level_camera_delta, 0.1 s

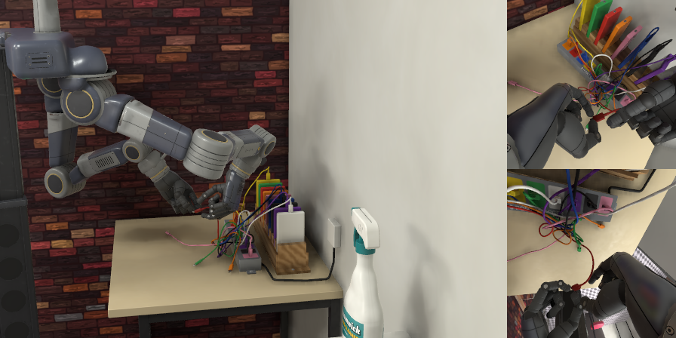R -139 573 1731, -91 38 17, 28 86 -43, 14, tips 15 27 124, 15 67 125, 7 44 75, -10 40 66, -21 39 60. L -166 597 1753, 47 64 -61, -37 -48 -79, 1, tips 18 -35 107, 20 -57 108, 7 -45 62, -10 -43 56, -22 -41 51. Base. Camera 739, 0 26 97, 100 1 0

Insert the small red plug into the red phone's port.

R497507511500500500501t500500500i500500500m500500500r499500500l501500500 L500500500500500500499t501492496i501507496m500500500r500500500l500500501 B500500500
